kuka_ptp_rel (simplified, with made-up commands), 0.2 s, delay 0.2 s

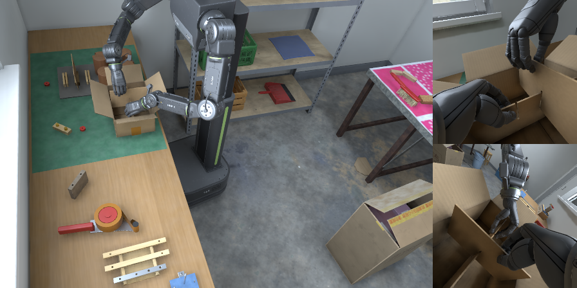R joints 31 43 -65 101 69 -50 -41, 390 -99 164, -1 -3 -100, 11 99 -4, 0, tips 12 33 104, 18 44 104, 4 44 104, -10 58 102, -23 59 92. L joints 10 26 -61 95 4 -33 69, 374 -19 106, -9 -49 -87, -99 17 0, 7, tips 17 -29 105, 18 -49 105, 3 -49 105, -11 -50 102, -23 -57 92. Torso joints 923. Base. Camera 730 1180 1336, -39 -52 -76, -87 48 12

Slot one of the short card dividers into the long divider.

R: PTP_REL {A1 -0.15, A2 -0.17, A3 -0.07, A4 -0.43, A5 0.02, A6 0.24, A7 -0.33}
L: GRIP(8.1)
